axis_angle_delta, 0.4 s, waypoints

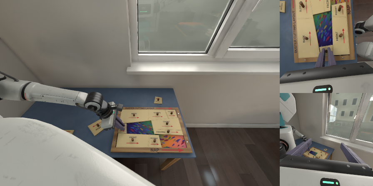R 254 -394 523, 58 80 -13, 80 -59 -8, 128. L 327 241 34, 16 -27 -95, -87 -50 0, 12. Base. Head 26 46. Camera 142 35 587, 62 31 -72, 44 -90 0

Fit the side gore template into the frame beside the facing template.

right position: 0.0 0.0 0.0
left position: 0.0 0.1 0.5; rotation: 0.21 0.29 0.93 0.2; gripper: 3.2
base: 0.0 0.0 0.0
head: -0.2 -0.2
